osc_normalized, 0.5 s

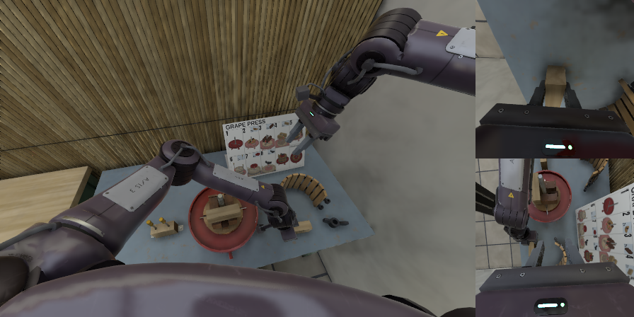R 476 -127 385, -12 36 -93, 95 33 1, 41. L 334 -184 38, 9 -36 -93, 97 25 0, 33. Base. Camera 132 5 732, 62 7 -78, 10 -99 0

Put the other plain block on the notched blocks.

[0.000, 0.000, 0.000, 0.000, 0.000, 0.000, 0.25, 0.031, 0.063, 0.189, 0.000, 0.000, 0.000, 0.57, 0.000, 0.000, 0.000]
